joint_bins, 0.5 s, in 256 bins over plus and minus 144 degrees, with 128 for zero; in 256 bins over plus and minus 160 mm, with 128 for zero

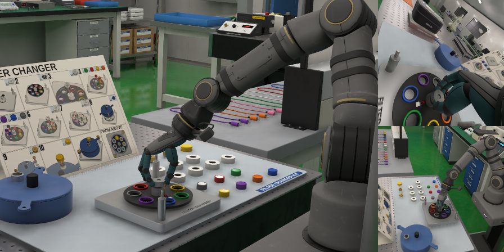R joints 65 32 65 120 -6 19 -44, 475 32 75, -1 0 -100, 78 62 -1, 18, tips 7 24 104, 22 53 105, 6 56 105. Torso joints 501. Base. Camera -357 995 537, 60 -76 -26, -78 -63 4

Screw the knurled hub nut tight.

128 128 128 128 128 128 128 19 119 105 138 131 138 132 129 140 133 128 128 128 128
